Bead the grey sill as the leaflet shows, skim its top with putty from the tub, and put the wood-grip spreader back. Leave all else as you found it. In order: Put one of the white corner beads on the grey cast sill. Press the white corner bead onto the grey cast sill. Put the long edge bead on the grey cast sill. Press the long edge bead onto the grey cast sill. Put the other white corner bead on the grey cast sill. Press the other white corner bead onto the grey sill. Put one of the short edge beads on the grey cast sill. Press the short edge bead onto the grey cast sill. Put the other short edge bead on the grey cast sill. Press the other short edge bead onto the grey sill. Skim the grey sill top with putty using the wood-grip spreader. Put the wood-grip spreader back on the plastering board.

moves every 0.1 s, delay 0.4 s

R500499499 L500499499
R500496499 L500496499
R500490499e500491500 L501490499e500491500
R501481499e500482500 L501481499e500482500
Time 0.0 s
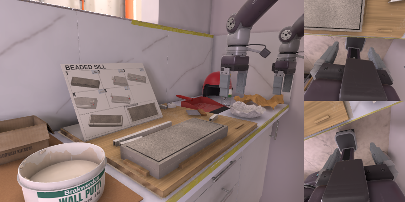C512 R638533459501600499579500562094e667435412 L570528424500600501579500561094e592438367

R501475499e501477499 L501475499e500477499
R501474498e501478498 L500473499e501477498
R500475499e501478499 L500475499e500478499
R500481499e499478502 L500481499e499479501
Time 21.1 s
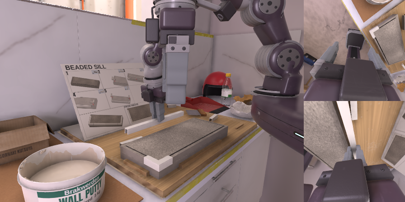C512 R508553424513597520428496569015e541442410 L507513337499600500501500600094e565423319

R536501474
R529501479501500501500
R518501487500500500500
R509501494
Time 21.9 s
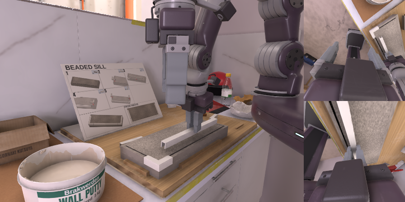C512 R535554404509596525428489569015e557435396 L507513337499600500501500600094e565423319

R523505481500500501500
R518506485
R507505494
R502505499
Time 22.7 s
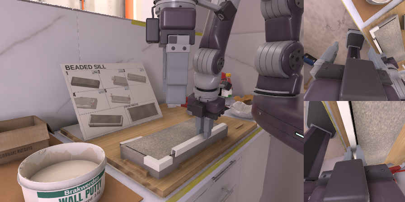C512 R541557398509597524429489569015e558436392 L507513337499600500501500600094e565423319

R498500503500499500500
R499501502498499498500
R500502501497500496500
R500503500496500496500
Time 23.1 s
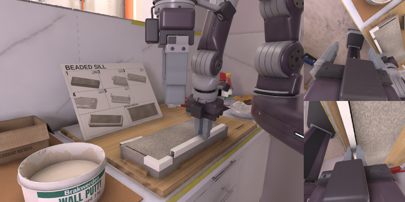C512 R540557399509597524429489569015e558436392 L507513337499600500501500600094e565423319

R499502498496500496500
R499503497497500497500
R499503496
R499501497
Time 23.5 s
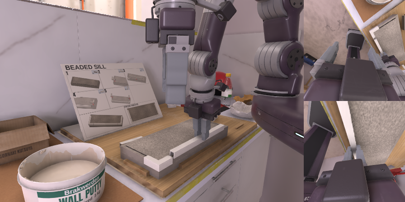C512 R539558399513597521428495569015e555437393 L507513337499600500501500600094e565423319

hold
hold
R500500499500500501510
hold
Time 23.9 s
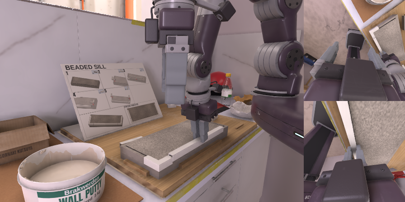C512 R538559398516597518428500569015e552438393 L507513337499600500501500600094e565423319

R501499499
hold
R502496500
R502491500
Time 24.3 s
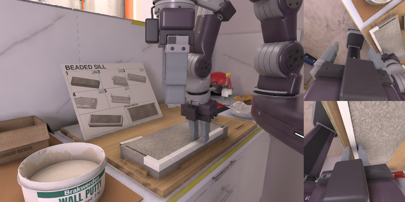C512 R538560398516597518428499569025e552438393 L507513337499600500501500600094e565423319

R498490504
R492495510500500499500
R491502511
R495507506
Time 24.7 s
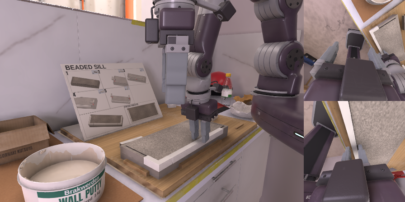C512 R538558398516597518428499569025e552438393 L507513337499600500501500600094e565423319

R500507502
hold
hold
hold
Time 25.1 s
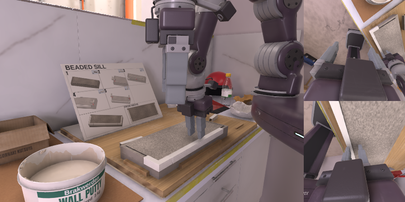C512 R535558401517597517428500569025e552437396 L507513337499600500501500600094e565423319

hold
R500490514499501502500
R499482530498502503500
R498486544498504505500
R498495551498505506504
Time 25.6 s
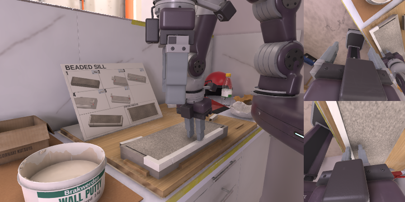C512 R535559401517597517428500569025e551438396 L507513337499600500501500600094e565423319

R497499554498504506500
R496500554499504506503
R496500554499505507500
R497500555499505507503
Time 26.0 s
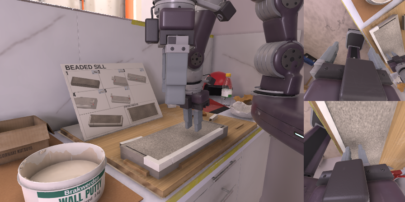C512 R535554412513598514430499571025e555434404 L507513337499600500501500600094e565423319

R497500554500504507500
R497500555500504507503
R497499555500505507500
R497499555499505507503
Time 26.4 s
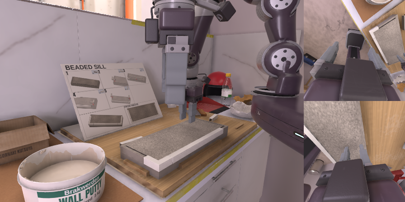C512 R534555434504600509435496576032e557434419 L507513337499600500501500600094e565423319

R497500554499505507500
R497500555500504507503
R497500554500504507500
R497500554500505507500
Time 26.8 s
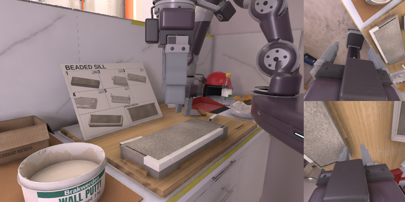C512 R533556457495600507441492580038e559436433 L507513337499600500501500600094e565423319

R497500554500505507500
R497499554500505508500
R497499553500505508500
R497499554500505508500
